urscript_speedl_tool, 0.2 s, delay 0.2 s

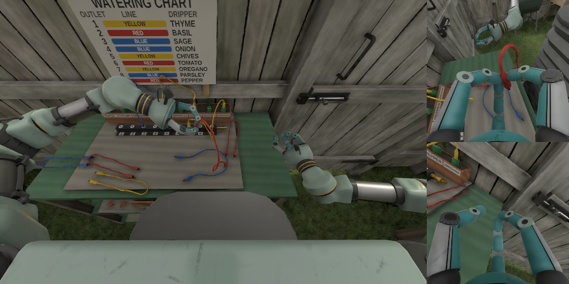R 301 470 379, -9 22 97, 100 0 10, 17, tips 0 -34 147, 8 4 147, -6 4 146. L -47 336 312, 89 44 -13, 4 -35 -94, 7, tips 0 25 131, 5 2 132, -4 -1 132. Base. Head 0 53. Camera 632, 0 80 60, 100 0 0

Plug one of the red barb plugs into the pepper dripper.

speedl(in_tool([0.000, -0.001, 0.000, 0.00, 0.00, 0.00]), a=5) # right
rq_move(227) # right
set_thumb([0.000, 0.000, 0.000]) # right
set_index([0.000, 0.000, 0.000]) # right
set_middle([0.000, 0.000, 0.000]) # right
speedl(in_tool([0.139, 0.016, -0.051, 0.03, 0.24, 0.18]), a=5) # left
rq_move(217) # left
set_thumb([0.000, 0.000, 0.000]) # left
set_index([0.000, 0.000, 0.000]) # left
set_middle([0.000, 0.000, 0.000]) # left
set_base([0.000, 0.000, 0.00])
set_head([0.00, 0.00])
